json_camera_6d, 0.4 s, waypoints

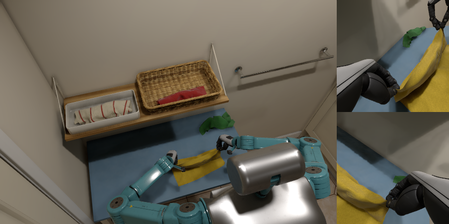R 292 210 1439, -21 67 71, -38 -72 57, 0, tips 15 44 123, 21 56 126, 5 46 121. L 38 284 1395, 20 61 77, -5 79 -61, 0, tips 11 -49 119, 20 -51 123, 4 -55 125. Base. Camera 1386, -3 -61 -79
{"right": {"position": [0.292, 0.210, 1.439], "rotation": [-0.900, 0.148, -0.410, -0.381, -0.724, 0.575], "gripper": 0.000, "thumb": [0.015, 0.044, 0.123], "index": [0.021, 0.056, 0.126], "middle": [0.005, 0.046, 0.121]}, "left": {"position": [0.038, 0.284, 1.395], "rotation": [0.978, -0.083, -0.190, -0.052, 0.790, -0.611], "gripper": 0.000, "thumb": [0.011, -0.049, 0.119], "index": [0.020, -0.051, 0.123], "middle": [0.004, -0.055, 0.125]}, "base": [0.000, 0.000, 0.000]}

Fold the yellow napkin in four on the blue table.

{"right": {"position": [0.265, 0.155, 1.468], "rotation": [-0.886, 0.153, -0.438, -0.405, -0.715, 0.569], "gripper": 0.000, "thumb": [0.020, 0.075, 0.105], "index": [0.019, 0.030, 0.112], "middle": [0.005, 0.043, 0.119]}, "left": {"position": [0.015, 0.245, 1.415], "rotation": [0.961, -0.226, -0.161, 0.082, 0.784, -0.615], "gripper": 0.000, "thumb": [0.020, -0.072, 0.106], "index": [0.019, -0.034, 0.113], "middle": [0.005, -0.044, 0.119]}, "base": [0.000, 0.000, 0.000]}
